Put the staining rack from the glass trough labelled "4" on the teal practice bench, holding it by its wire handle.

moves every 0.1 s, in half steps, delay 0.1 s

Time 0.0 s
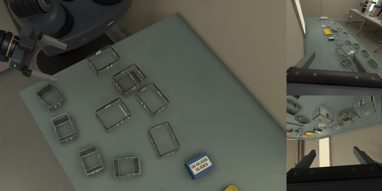C564 R457688360591542491508504600110e396615427 L540656433515543411402495481110e468623530

hold
R507504504499496502500
R516510508495490506500
R528516512490482511500
R537522519486474513500
R543526522484470514500
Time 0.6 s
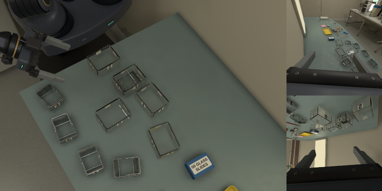C564 R462691363588547499495510599110e396615423 L540657433515543411402495481110e468623530

R544526523483468516500
R544526520483468516500
R544524520481470515500
R541522521481470515500
R539520520482470513500
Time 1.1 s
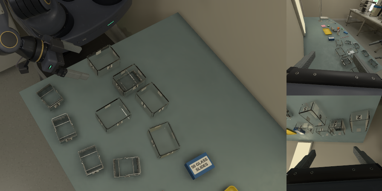C564 R474698368578560515465523591110e397616414 L540657433515543411402495481110e468623530

R537522519482470513500
R538522518479470514500
R535518518477470513500
R534518518478470511500
R535516516478470511500
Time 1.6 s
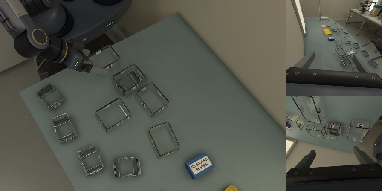C564 R484704373565572522439533572110e400617406 L540657433515543411402495481110e468623530

R533516515478470511500
R530516516477472510500
R528516515477472510500
R528514512477472510500
R528512510477470509500
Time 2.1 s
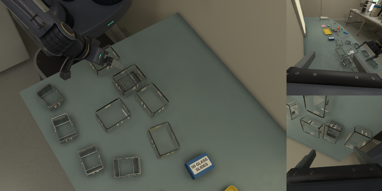C564 R492708376551583522419538545110e405618398 L540657433515543411402495481110e468623530

R526512511477470509500
R524512510476472508500
R522512509475472509500
R520512508476472508460
R520510506476472508460
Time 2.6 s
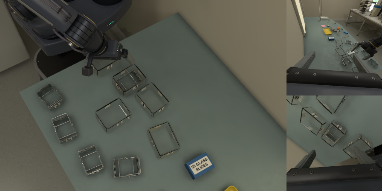C564 R499712379538591514408537510109e412619394 L540657433515543411402495481110e468623530

R518510505474470507460
R515510506475472505460
R516510504475470505468
R514510503475470505500
R512508502475472505500
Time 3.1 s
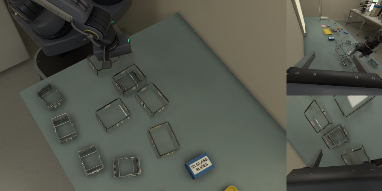C564 R503714379531595503407531481065e418620392 L540657433515543411402495481110e468623530

R511508501475472505500
R509508500473472504500
R507508499473472504500
R507508499475470505500
R505506498478474504500
